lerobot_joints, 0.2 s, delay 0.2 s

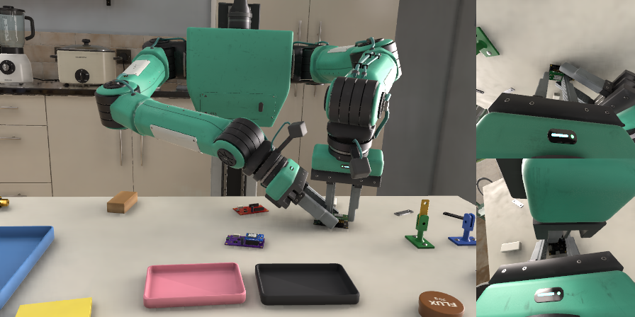R joints 75 8 -84 59 -72 38 -41, 752 156 15, 22 79 -57, 96 -26 0, 34. L joints 93 11 -109 38 110 -96 10, 754 173 24, -26 6 -96, -26 -96 1, 27. Torso joints 507. Camera 1444 -33 287, -97 3 -24, 2 100 3
{"right_j1.pos": 75.5, "right_j2.pos": 7.6, "right_j3.pos": -84.1, "right_j4.pos": 58.9, "right_j5.pos": -71.8, "right_j6.pos": 37.7, "right_j7.pos": -41.0, "right_grip.pos": 31, "left_j1.pos": 93.1, "left_j2.pos": 10.5, "left_j3.pos": -109.4, "left_j4.pos": 38.4, "left_j5.pos": 110.3, "left_j6.pos": -95.6, "left_j7.pos": 10.5, "left_grip.pos": 24, "t1.pos": 506.6}

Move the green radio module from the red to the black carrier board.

{"right_j1.pos": 75.3, "right_j2.pos": 7.3, "right_j3.pos": -84.1, "right_j4.pos": 58.2, "right_j5.pos": -71.8, "right_j6.pos": 37.9, "right_j7.pos": -41.3, "right_grip.pos": 0, "left_j1.pos": 91.9, "left_j2.pos": 10.0, "left_j3.pos": -109.4, "left_j4.pos": 37.2, "left_j5.pos": 109.9, "left_j6.pos": -95.1, "left_j7.pos": 10.0, "left_grip.pos": 0, "t1.pos": 506.1}
